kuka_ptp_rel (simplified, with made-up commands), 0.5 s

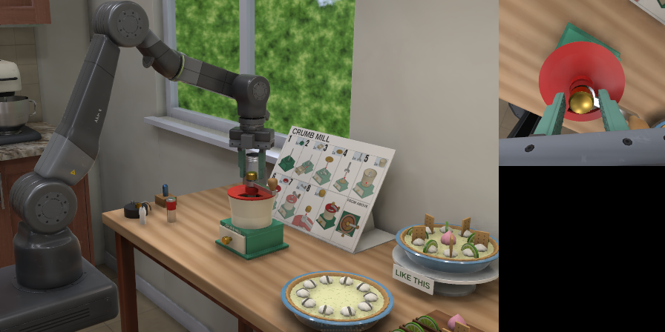R joints 1 36 74 0 70 146, 592 -70 1069, 0 0 -100, 56 -83 0, 41. Torso joints 502. Base. Camera -329 -1253 1500, 59 76 -26, 79 -61 0

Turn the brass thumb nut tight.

PTP_REL {A1 0.03, A2 -0.92, A3 -0.71, A4 0.00, A5 1.60, A6 -0.04}
GRIP(50.1)
